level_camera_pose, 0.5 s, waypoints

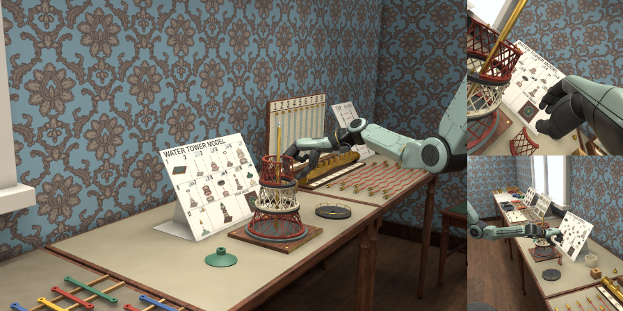R 209 423 1626, -41 90 14, -84 -43 33, 24, tips 20 35 149, 31 78 150, 8 78 150, -13 48 80. Base. Camera 1348, 0 22 98, 100 -1 0
R552606657459590514416457533024t500500500i500500500m500500500r500500500 B500500500

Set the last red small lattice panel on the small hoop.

R553625661466594500432475569023
